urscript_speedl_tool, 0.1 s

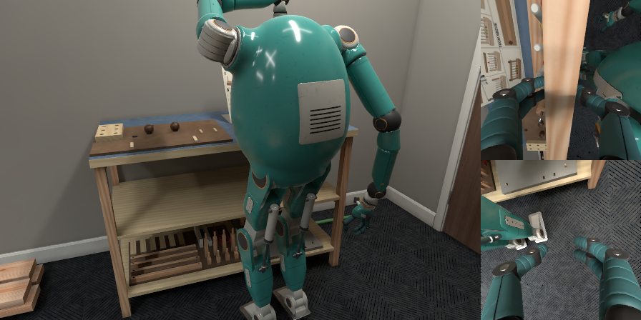R 477 823 1225, -26 94 21, 95 21 23, 39, tips 0 -29 145, 12 28 147, -12 28 147. L 163 113 1466, -1 100 -1, 29 -1 -96, 38, tips 0 28 145, 12 -28 146, -12 -28 147. Base. Camera 1237, 0 37 93, 100 1 0

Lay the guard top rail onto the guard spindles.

speedl(in_tool([0.000, 0.000, 0.000, 0.00, 0.00, 0.00]), a=5) # right
rq_move(175) # right
set_thumb([0.000, 0.000, 0.000]) # right
set_index([0.000, 0.000, 0.000]) # right
set_middle([0.000, 0.000, 0.000]) # right
speedl(in_tool([0.241, -0.014, -0.004, 0.00, 0.00, 0.00]), a=5) # left
rq_move(207) # left
set_thumb([0.000, 0.000, 0.000]) # left
set_index([0.000, 0.000, 0.000]) # left
set_middle([0.000, 0.000, 0.000]) # left
set_base([0.000, 0.000, 0.00])
